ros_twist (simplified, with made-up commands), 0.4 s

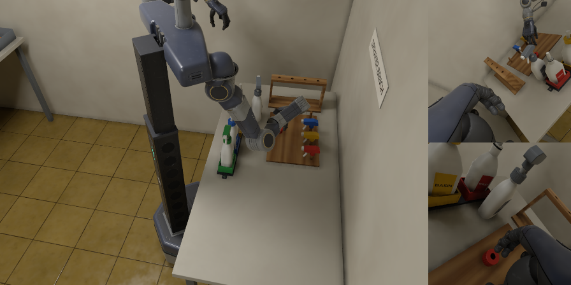R 484 -58 111, -1 -1 -100, 13 99 -1, 49, tips 15 15 124, 24 79 126, 6 79 125, -10 40 66, -21 39 59. L 381 501 413, 0 0 -100, -65 76 0, 49, tips 15 -15 124, 23 -78 126, 6 -79 125, -10 -40 66, -22 -40 59. Base. Camera -326 -1173 1331, 26 66 -71, 92 -39 -3

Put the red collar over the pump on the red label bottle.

right_twist: {linear: {x: 0.045, y: 0.110, z: -0.064}, angular: {x: 0.00, y: 0.00, z: 0.00}}
right_gripper: {position: 0.049}
right_thumb: {thumb_x: 0.000, thumb_y: 0.000, thumb_z: 0.000}
right_index: {index_x: 0.000, index_y: 0.000, index_z: 0.000}
right_middle: {middle_x: 0.000, middle_y: 0.000, middle_z: 0.000}
right_ring: {ring_x: 0.000, ring_y: 0.000, ring_z: 0.000}
right_little: {little_x: 0.000, little_y: 0.000, little_z: 0.000}
left_twist: {linear: {x: 0.000, y: 0.000, z: 0.000}, angular: {x: 0.00, y: 0.00, z: 0.00}}
left_gripper: {position: 0.049}
left_thumb: {thumb_x: 0.000, thumb_y: 0.000, thumb_z: 0.000}
left_index: {index_x: 0.000, index_y: 0.000, index_z: 0.000}
left_middle: {middle_x: 0.000, middle_y: 0.000, middle_z: 0.000}
left_ring: {ring_x: 0.000, ring_y: 0.000, ring_z: 0.000}
left_little: {little_x: 0.000, little_y: 0.000, little_z: 0.000}
cmd_vel: {linear: {x: 0.000, y: 0.000}, angular: {z: 0.000}}
